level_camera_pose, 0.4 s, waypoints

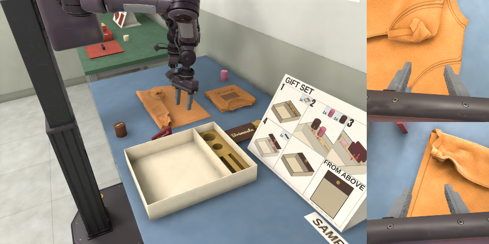R -58 622 1111, -17 98 -11, -71 -5 70, 56. L -117 617 1403, -20 98 -3, -2 3 100, 56. Base. Camera 706, -5 54 84, 100 9 0
R485655528483598489429495570056 L471654601480598497498503600056 B500500500

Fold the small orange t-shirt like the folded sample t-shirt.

R482656526487599489413494549061 L468655599484599500525504597071
